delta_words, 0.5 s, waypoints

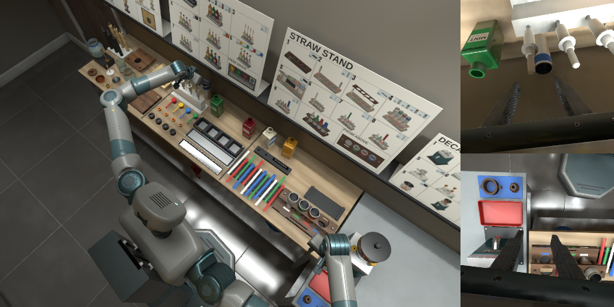R 320 1232 171, 0 100 0, -69 0 73, 55. L -169 1297 1130, 38 81 45, -77 0 64, 70. Base. Camera 1488, -1 89 46, 100 2 0

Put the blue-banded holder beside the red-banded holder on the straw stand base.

R right 0 tipaway 0 L right 7 down 76 away 37 tipnear 6 tipleft 5 B500500500
